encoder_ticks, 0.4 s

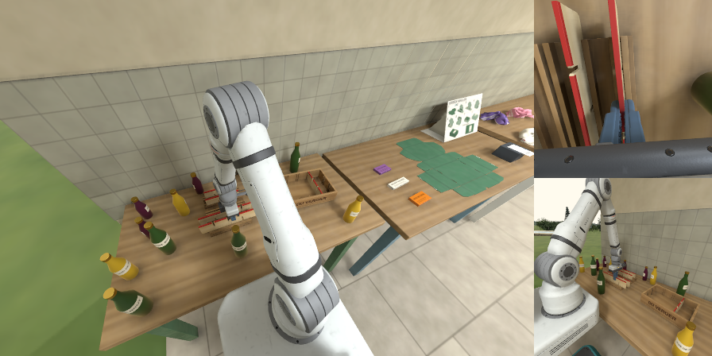R joints -12 32 126 1 22 102, 470 90 70, 0 0 -100, -100 1 0, 4. Torso joints 536. Base. Camera -1 119 769, 65 -27 -71, -39 -92 0
1909,2417,3479,2054,2296,3209,4,536,0,0,2048

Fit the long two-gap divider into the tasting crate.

1987,2347,3490,2052,2355,3131,0,536,0,0,2048
